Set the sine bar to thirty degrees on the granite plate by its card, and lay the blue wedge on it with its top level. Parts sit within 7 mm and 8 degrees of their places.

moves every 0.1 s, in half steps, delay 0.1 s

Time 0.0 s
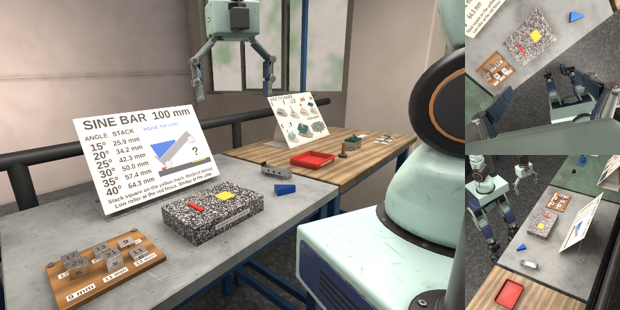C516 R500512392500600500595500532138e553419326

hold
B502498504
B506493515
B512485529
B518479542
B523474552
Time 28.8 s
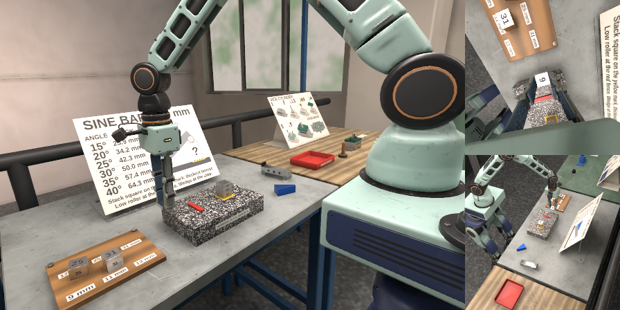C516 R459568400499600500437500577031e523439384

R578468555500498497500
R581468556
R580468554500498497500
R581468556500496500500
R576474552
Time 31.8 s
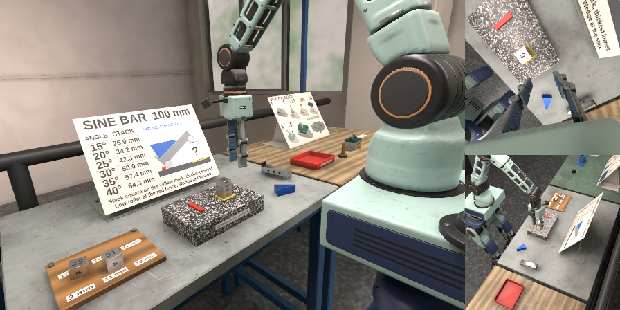C516 R504559440500600500469500595054e548430391

R559520581500550500500
R559520581500552500500
R558520579502552499500
R559520581502552499500
R558520579500550500500
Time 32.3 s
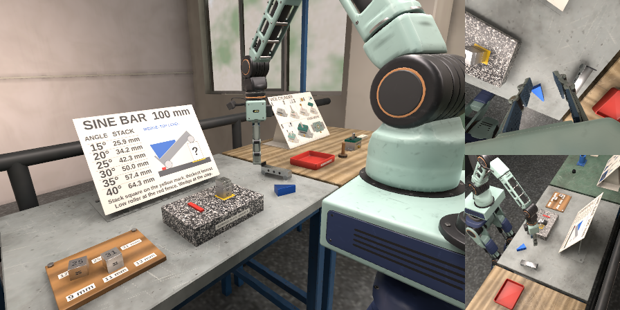C516 R520565462500600500518500598054e549437403

R559520581501552502500
R558520579503550500500
R558520579502550499500
R550518568502544499500
R540514553502534499500
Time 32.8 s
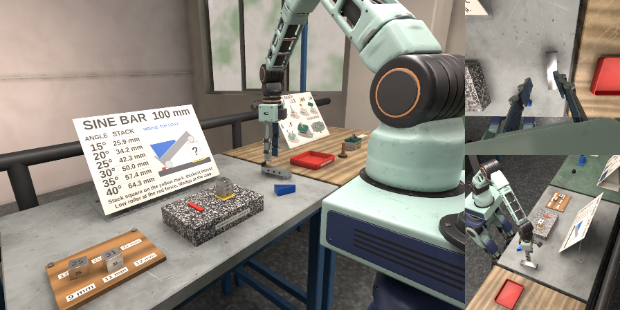C516 R536571483500600499561500579054e550447415

R523508533502520499500
hold
R501500502501502502500
hold
hold
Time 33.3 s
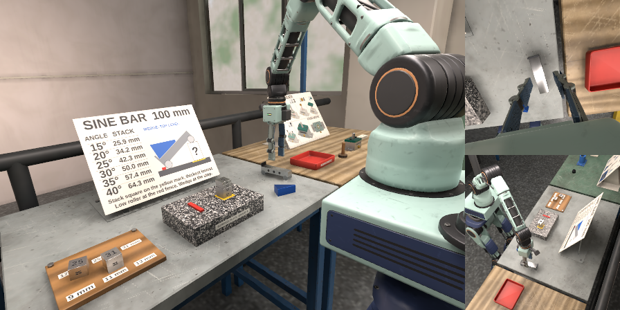C516 R540572487500600500568500573054e551449418

R493522490502500499500
R489542481
R491548487
R498542497
R501538502
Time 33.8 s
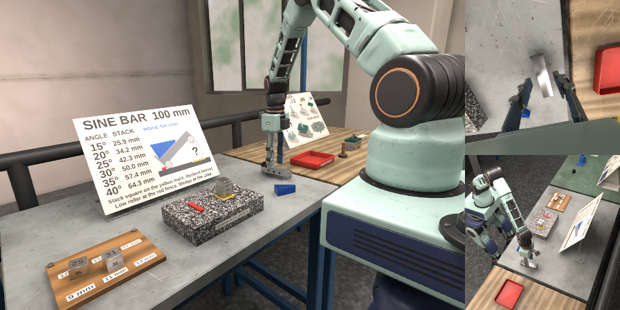C516 R538581485500600500568499573054e549452420

R500532500
R500518500
R500506500
hold
hold
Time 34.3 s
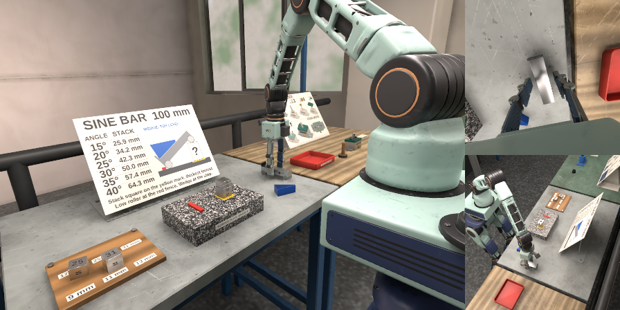C516 R538585485500600501568499573054e549454422

R500500500500500500460
R500500500500500500460
R500500500500500500460
R500500500500500500460
R500500500500500500466
hold
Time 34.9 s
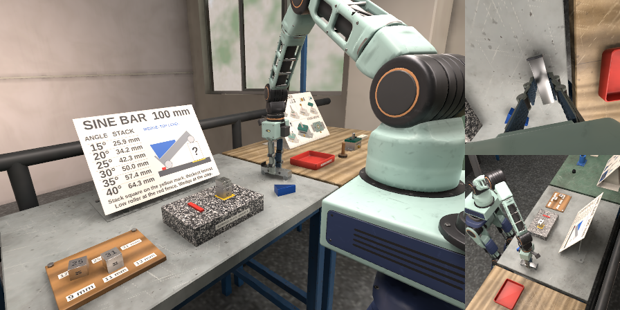C516 R538585485500600501568499573030e549454422

R500494500
R498468497
R493436490500498500500
R479416473501488494500
R466414455500476490500
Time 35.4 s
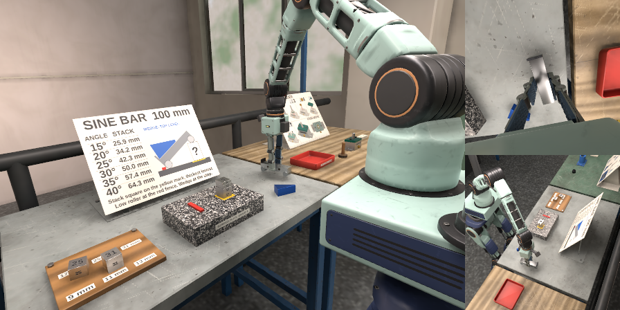C516 R537577483501600501567499574029e548448415

R450430440500466486500
R442450428499458481500e458464437
R438464422499454481500e456470438
R437468420499454481500
R439468420499456481500
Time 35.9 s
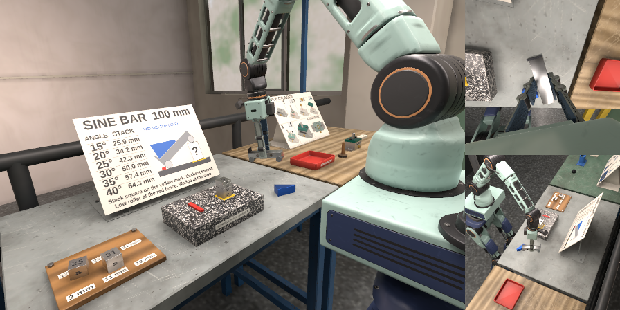C516 R522562465515599504535491593029e539437398

R438470422499456484500
R437470420499456484500
R438470419499456481500
R435470418499456481500
R434468419499456484500
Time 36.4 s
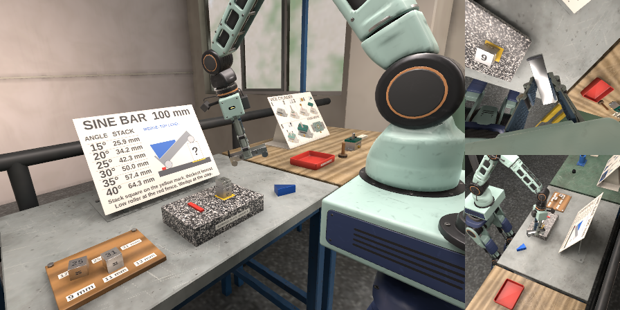C516 R505555443529595513491490599029e532433384

R438470422499458484500
R437472420499454481500
R437480420499448478500
R438496422499448478500
R446524430499460484500
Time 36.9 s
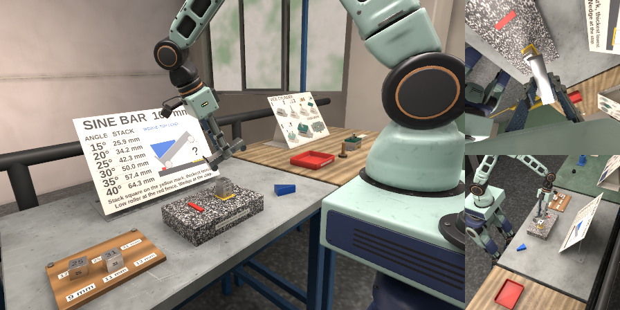C516 R487549422537589527447496585029e524434374

R455548443499474491500
R474558467
R489554484500498500500
R498530497
R500508500
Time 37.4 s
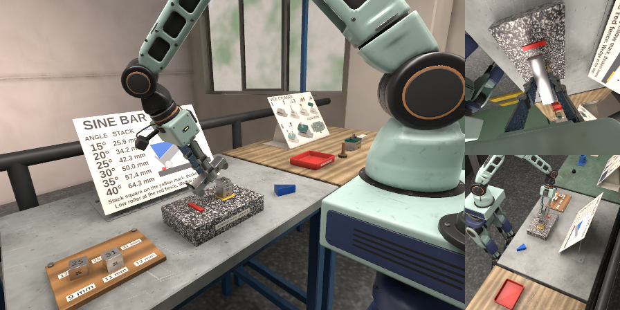C516 R479562412538587533434500575029e514441373

hold
hold
R504512502
R507526503502498499500
R505524504
